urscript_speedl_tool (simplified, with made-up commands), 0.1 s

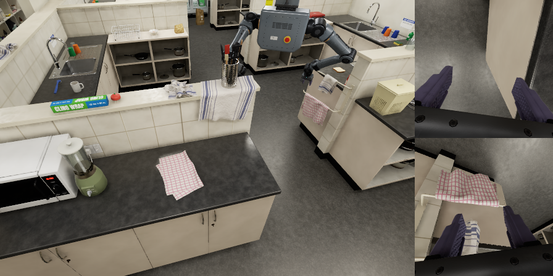R 982 1117 1995, 31 90 32, -76 3 65, 60. L 285 1146 1900, -11 99 -6, -99 -12 -12, 94. Base. Camera 2139, 0 68 73, 100 0 0

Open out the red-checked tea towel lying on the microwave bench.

right: speedl(in_tool([0.136, 0.071, -0.189, -0.21, 0.15, -0.41]), a=5)
right: rq_move(93)
left: speedl(in_tool([0.000, 0.000, 0.000, 0.00, 0.00, 0.00]), a=5)
left: rq_move(0)
set_base([0.000, 0.000, 0.00])
